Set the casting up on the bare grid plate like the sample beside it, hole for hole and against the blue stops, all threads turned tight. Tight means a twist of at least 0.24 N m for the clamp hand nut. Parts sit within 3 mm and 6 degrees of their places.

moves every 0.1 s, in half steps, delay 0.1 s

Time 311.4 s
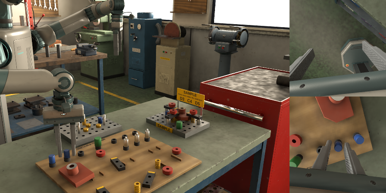C518 R431634479500600500402500478034e353558446 L461576670500600500495500400128e413523740

hold
hold
hold
hold
hold
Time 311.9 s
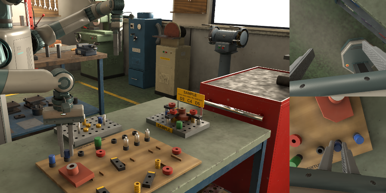C518 R431634479500600500402500478019e353558446 L461576670500600500495500400128e413523740

R498482502
R498464502
R498432502
R500410508e504476502
R509400532500498500500e526466507
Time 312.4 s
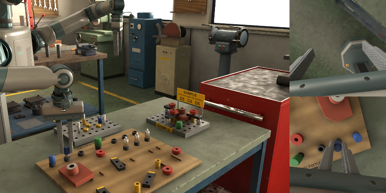C518 R431629479500600500402500478019e352557446 L461576670500600500495500400128e413523740

R521404561
R534424591500496500500
R543446610500496500500
R545470620500494500500
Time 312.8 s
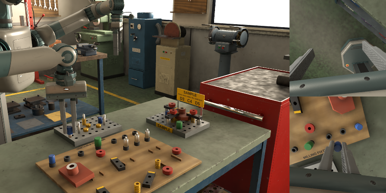C518 R435613487500600500403500477019e359551448 L461576670500600500495500400128e413523740

R545482626
R545492626500496500500e608468549
R545498626500496500500e608470555
R545504626502494500500e607474562
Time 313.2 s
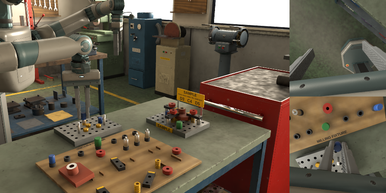C518 R443609508500600500403500474019e377546455 L461576670500600500495500400128e413523740

R545510626e605482568
R543526618502496498500
R539546606500496498500
R525570571
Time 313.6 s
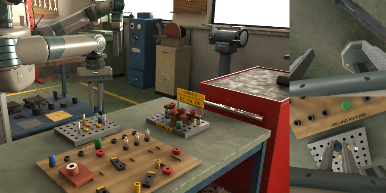C518 R451611530499600500404499471019e395542466 L461576670500600500495500400128e413523740

R512586536
R500578508
R496558498
R496530498
